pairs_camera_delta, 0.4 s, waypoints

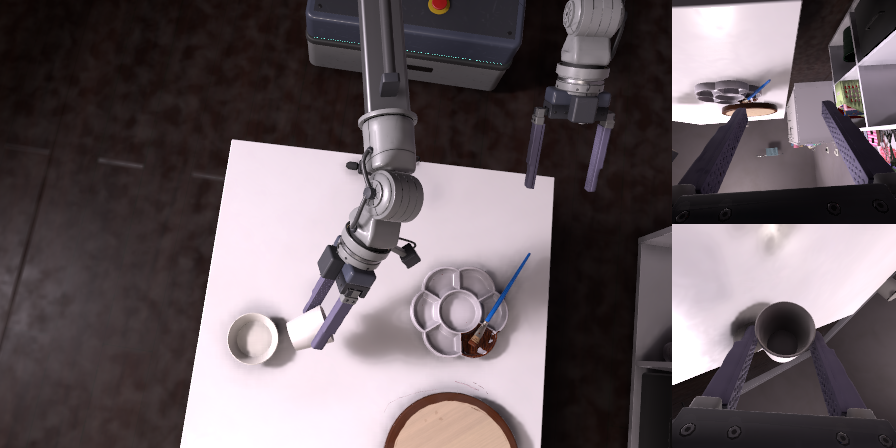R -30 147 880, -43 76 48, 22 61 -76, 54. L 340 -65 909, -4 92 38, 100 5 -1, 80. Camera 972, 0 -21 -98

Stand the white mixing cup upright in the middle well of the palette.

R: position x=+73 y=-12 z=-2 rotation rx=-14.8 ry=+31.7 rz=+2.0 grip=-2 | L: position x=+0 y=+0 z=+0
